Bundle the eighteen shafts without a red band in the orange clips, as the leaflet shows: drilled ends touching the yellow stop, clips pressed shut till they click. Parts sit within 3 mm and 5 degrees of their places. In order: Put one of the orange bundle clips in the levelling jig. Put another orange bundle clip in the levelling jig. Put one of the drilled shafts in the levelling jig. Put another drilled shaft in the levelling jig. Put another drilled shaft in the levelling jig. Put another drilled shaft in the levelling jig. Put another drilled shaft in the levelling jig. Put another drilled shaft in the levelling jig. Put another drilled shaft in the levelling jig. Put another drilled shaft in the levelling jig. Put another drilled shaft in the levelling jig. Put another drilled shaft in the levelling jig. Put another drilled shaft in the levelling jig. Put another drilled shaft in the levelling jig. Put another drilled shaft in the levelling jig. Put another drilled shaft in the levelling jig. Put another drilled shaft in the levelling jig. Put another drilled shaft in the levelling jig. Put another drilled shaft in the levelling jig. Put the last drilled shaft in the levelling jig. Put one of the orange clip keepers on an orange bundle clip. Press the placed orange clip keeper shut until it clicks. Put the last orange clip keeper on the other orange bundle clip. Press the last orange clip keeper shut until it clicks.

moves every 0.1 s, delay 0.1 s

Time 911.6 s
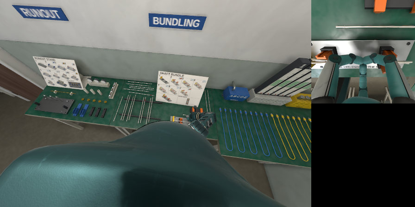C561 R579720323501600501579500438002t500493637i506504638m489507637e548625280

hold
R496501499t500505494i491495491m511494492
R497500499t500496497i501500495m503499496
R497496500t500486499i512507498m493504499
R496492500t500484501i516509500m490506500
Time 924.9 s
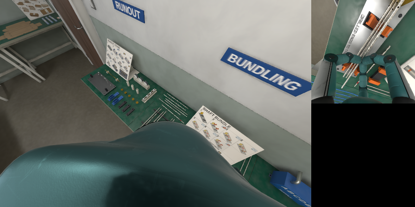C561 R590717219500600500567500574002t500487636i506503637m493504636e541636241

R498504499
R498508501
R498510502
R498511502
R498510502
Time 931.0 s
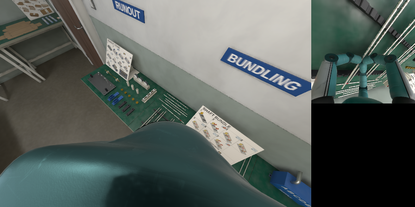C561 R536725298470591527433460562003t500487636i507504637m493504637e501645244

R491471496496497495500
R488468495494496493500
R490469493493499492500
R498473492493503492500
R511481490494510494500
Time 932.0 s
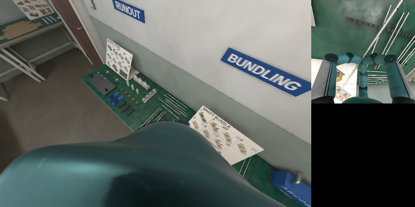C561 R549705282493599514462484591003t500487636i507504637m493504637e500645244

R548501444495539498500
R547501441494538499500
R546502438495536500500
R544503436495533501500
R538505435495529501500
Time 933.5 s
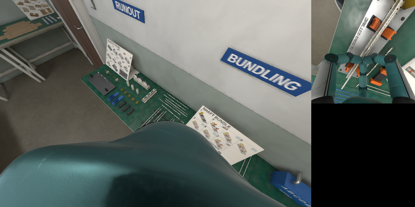C561 R588717217500600500567500574003t500487636i507504637m493504637e539637241

hold
R499504501
R499509501
R499511502499501499500
R498511502
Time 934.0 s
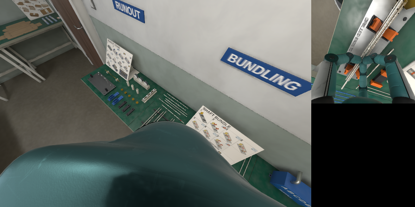C561 R588720217500600500568500574003t500487636i507504637m493504637e540637241

R498510502500500500500
R498508501
R498505502
R497503502
R497501502
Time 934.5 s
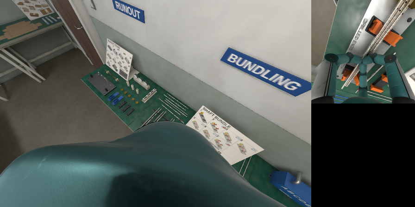C561 R587724218500600500568500574003t500487636i507504637m493504637e540637241

R497500502
R498499502
hold
hold
R498500501
R499499501t500500499i500500497m500500498
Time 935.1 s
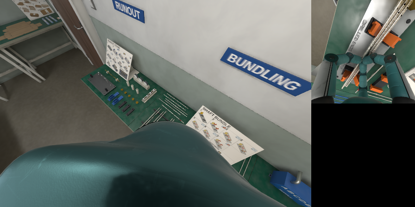C561 R586724219501600500568500574003t500487636i506504637m493504637e539637242

R499495501t500493501i509505499m492505499
R498491502t500489501i515509500m486508500
R498485505501501499500t500489501i514508501m487508501
R497481511503504497500
R493479524507508493500
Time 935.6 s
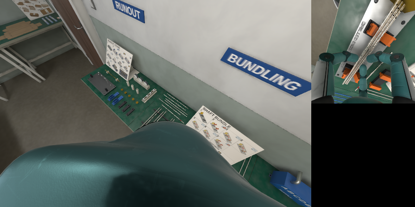C561 R586719220502600501569498573030t500476637i520511637m480511636e534639243

R487480536510513490500
R480484546511517488500
R475490552510520487500
R471496553508521488500
R469499551506522490500
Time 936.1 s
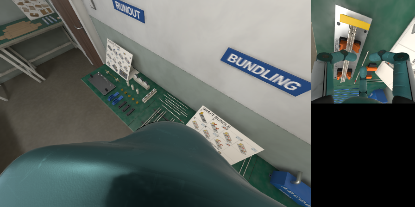C561 R577710243524596512583473548034t500474637i522513637m478513637e510645247

R468501548504524494500
R468501545502525498500
R468501542501525502500
R468502540501525505500
R468502537502525508500
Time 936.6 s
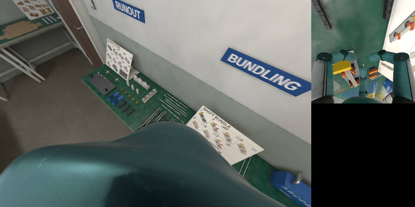C561 R561710267533594501594467507034t500474637i522513637m478513637e496645244

R470501535503525510500
R472501534503526511500
R472502532504526511500
R471507530505525512500
R471513528506524511500
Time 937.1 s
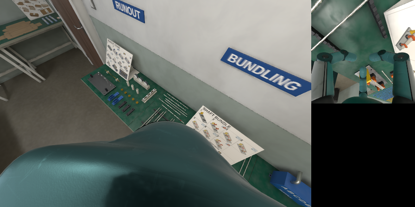C561 R544711285515599493591484462034t500474637i522513637m478513637e499645243

R474518524506522509500
R477522519506518507500
R484523513504512505500
R491522507503507503500
R496517503502504501500
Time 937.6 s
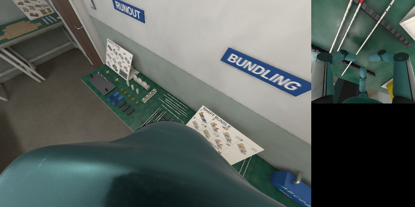C561 R533721295501600498576499435034t500474637i522513637m478513637e499645243

R499511501
R500505500
R500502500
hold
hold
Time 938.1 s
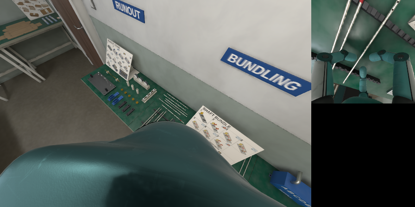C561 R532725296500600500574500433034t500474637i522513637m478513637e499645243

R500504500t500504500i497498500m502499500
R499508501t500506500i495497500m504497500
R499508501
R500506501t500504500i495497500m504497500
R500504500t500503500i495497500m504497500
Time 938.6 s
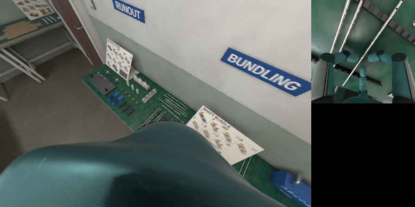C561 R532728296500600500574500433025t500480637i518510637m482511637e500645243

R500503500t500503500i495497500m504497500
Rt500504500i495497500m504497500
Rt500504500i495497500m505497500
Rt500504500i495497500m505497500
Rt500505500i495497500m505497500
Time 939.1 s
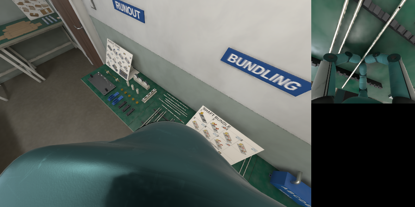C561 R532729296500600500574500433011t500485637i511506637m488507637e500645244

R500500500500501501500t500505499i495497499m505497499
Rt500500499i495497499m505497500
R500500500500500500500m505497500
Rt500503498i496498497m503498498
Rt500506497i495497495m504498495
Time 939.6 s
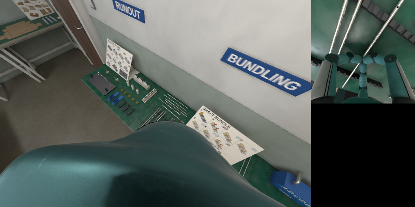C561 R532729296500600500574500432003t500486637i507504638m493504638e500645244

R499499500
R499496500
R500492500
R501489500
R503482498500498499500
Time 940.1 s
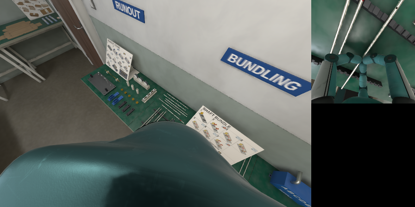C561 R532727296500600500574500432003t500487636i507504637m493504637e499645243

R506476496499495499500
R512472491497490497500
R519471486496486495500
R525473480495481492500
R528477476494477490500
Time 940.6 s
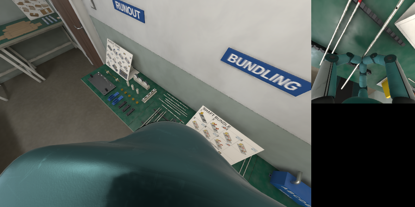C561 R538713291506600497584493446003t500487636i507504637m493504637e498645243

R529484473494476487500
R529491471494476486500
R529497469495475487500
R530500468497475488500
R532501466499475490500
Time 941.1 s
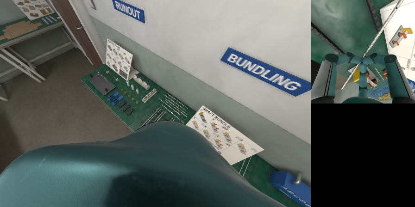C561 R555707276531595497594469489003t500487636i507504637m493504637e496644243

R534501464499475493500
R536501461499475496500
R537501458499476499500
R538500453498476502500
R538500450496476505500
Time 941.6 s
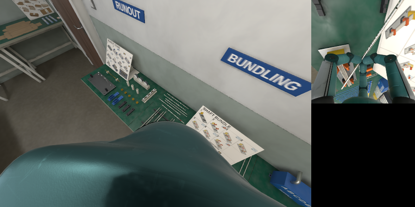C561 R573707255536592514587462531003t500487636i507504637m493504637e505645247

R536501447493477510500
R533503445489478514500
R527508448487480516500
R520513456486484515500
R512515469488489511500
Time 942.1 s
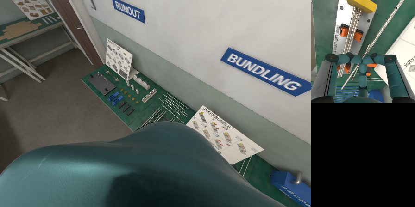C561 R589710228509599509573487567003t500487636i507504637m493504637e534639243

R506515482492493506500
R502512492
R501509498
R500505500
hold
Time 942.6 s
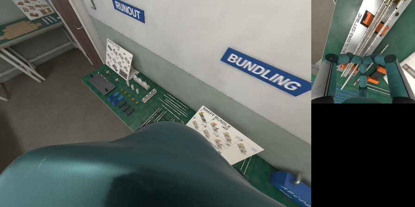C561 R591717220500600500568500573003t500487636i507504637m493504637e542636242

hold
R500504500500499501500
R499507500
R499508501
R498509502499500500500
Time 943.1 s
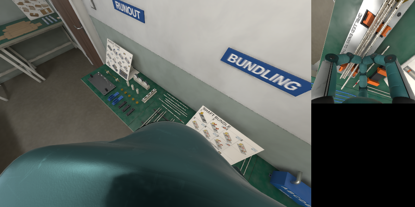C561 R591719220500600500567500574003t500487636i507504637m493504637e543635242

R498509502
R498507502
R498504502
R497502502
R497501502
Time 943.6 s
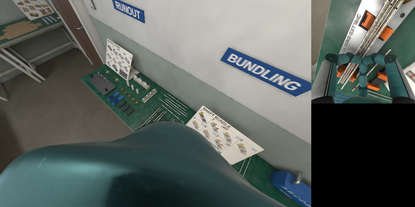C561 R590722221499600499567501574003t500487636i507504637m493504637e543635242

R497500503
hold
hold
R498500501t500505498
R499499501t500501499i500500497m500500498
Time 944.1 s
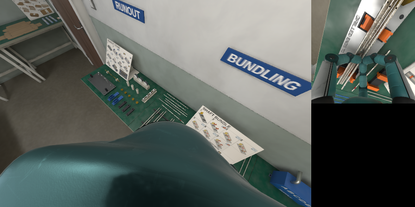C561 R589723222500600499567501574003t500487636i507504637m493504637e542636243

R499497501t500493501i509505499m492505499
R499495502t500488500i514508499m486508500
R499492506501501499500t500488501i514508500m486508501
R500491512501503499500t500493500m491505501
R498492525502506498500
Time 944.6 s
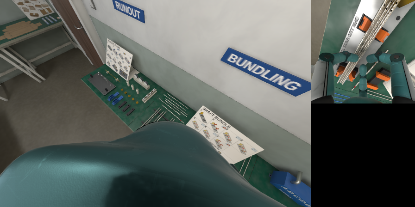C561 R589720224500600500568500573030t500476637i519511636m480512636e540637244

R497494539504509496500
R493497551505512495500
R489499557505515494500
R484500559505516494500
R481501557506516493500
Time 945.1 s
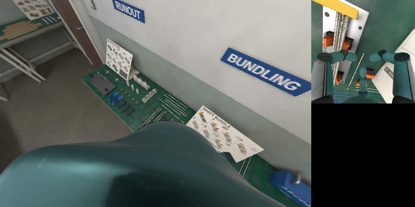C561 R586718248510599505581489557035t500474637i522513636m478513637e530641250

R478501555505516493500
R475501552504515494500
R472500550504515496500
R471500548503516497500
R469500546502516498500
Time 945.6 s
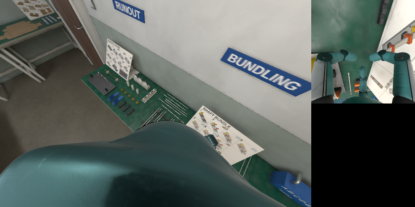C561 R574718277522597506592477531035t500474637i522513636m478513637e517644253

R468500544501516500500
R467500542501516501500
R465500541501517501500
R463500539501517500500
R462500538501516499500
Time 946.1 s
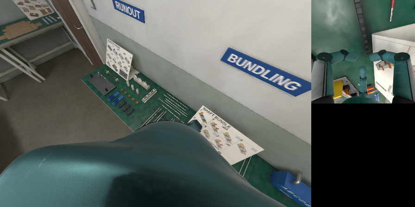C561 R556718300524597499597476501035t500474637i522513636m478513637e512644256

R460500538501516498500
R458500538501517497500
R455501537501518496500
R452501535500517495500
R449501533499517495500
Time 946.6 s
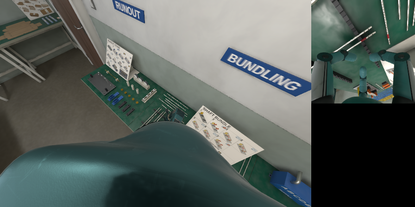C561 R533718319529595490591469472035t500474637i522513636m478513637e509644261

R446501531499518495500
R442501528499518496500
R441502524499517497500
R445506518499515498500
R452509512500512499500
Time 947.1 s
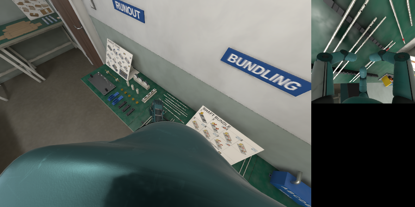C561 R503719334532592477575460447035t500474637i522513636m478513637e501640276

R467511507500508500500
R482512503500505500500
R493510501
R498507500
R500504501
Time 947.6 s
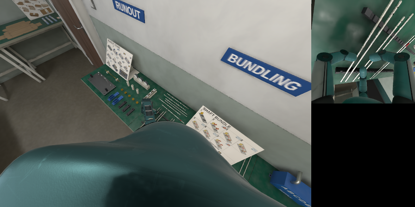C561 R491724336531591472568458439035t500474637i522513636m478513637e497637283

hold
hold
hold
R500504500500501500500t500506500i496498500m505497500
R499508500
